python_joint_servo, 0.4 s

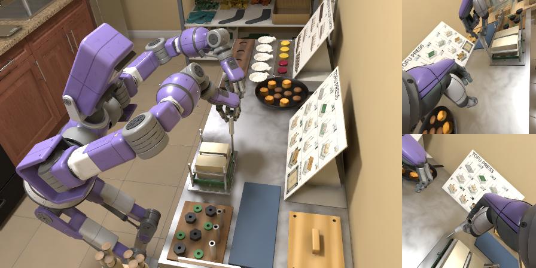R joints 149 -1 -95 87 -102 77 -101, 515 169 182, 5 1 -100, 97 23 5, 4, tips 16 35 123, 16 63 125, 7 45 63, -10 43 56. L joints 129 81 -78 96 111 -75 -29, 494 363 151, 1 -1 -100, -70 71 -1, 42, tips 15 -18 125, 23 -76 125, 6 -75 126, -10 -40 66. Torso joints 336. Base. Camera 705 -759 936, -24 72 -65, 97 23 -10
right.servo_j([2.596, -0.018, -1.651, 1.516, -1.789, 1.337, -1.764])
right.gripper.move(0.004)
right.move_thumb(0.016, 0.035, 0.123)
right.move_index(0.016, 0.063, 0.125)
right.move_middle(0.007, 0.045, 0.063)
right.move_ring(-0.010, 0.043, 0.056)
left.servo_j([2.254, 1.411, -1.367, 1.678, 1.939, -1.306, -0.504])
left.gripper.move(0.042)
left.move_thumb(0.015, -0.018, 0.125)
left.move_index(0.023, -0.076, 0.125)
left.move_middle(0.006, -0.075, 0.126)
left.move_ring(-0.010, -0.040, 0.066)
torso.move(0.336)
base.move(0.000, 0.000, 0.000)

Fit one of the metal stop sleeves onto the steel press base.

right.servo_j([2.519, -0.126, -1.606, 1.433, -1.881, 1.574, -1.523])
right.gripper.move(0.000)
right.move_thumb(0.016, 0.047, 0.120)
right.move_index(0.018, 0.052, 0.121)
left.servo_j([2.252, 1.412, -1.368, 1.679, 1.939, -1.305, -0.505])
left.gripper.move(0.043)
left.move_index(0.023, -0.075, 0.125)
left.move_ring(-0.010, -0.040, 0.065)
